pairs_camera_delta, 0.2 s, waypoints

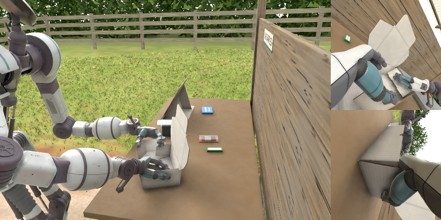R 1 290 1246, 87 40 27, -12 -36 92, 25, tips 18 36 152, 28 87 155, 6 77 153. L -85 177 1454, -3 50 -87, -98 14 12, 87, tips 23 -5 153, 30 -111 155, 7 -113 154. Base. Camera 758, -3 -94 -34

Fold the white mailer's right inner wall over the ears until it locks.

R: position x=+5 y=+23 z=+2 rotation rx=-1.3 ry=+0.4 rz=+1.0 grip=-14 thumb thumb_x=+7 thumb_y=+34 thumb_z=-13 index index_x=+1 index_y=-28 index_z=-8 middle middle_x=+1 middle_y=-6 middle_z=-2 | L: position x=+2 y=+2 z=+0 rotation rx=+0.1 ry=+0.0 rz=+0.2 grip=+1 thumb thumb_x=-2 thumb_y=+0 thumb_z=+0 index index_x=+0 index_y=+0 index_z=+0 middle middle_x=-1 middle_y=+1 middle_z=+0 | base forward=+0 left=+0 turn_left=+0.0
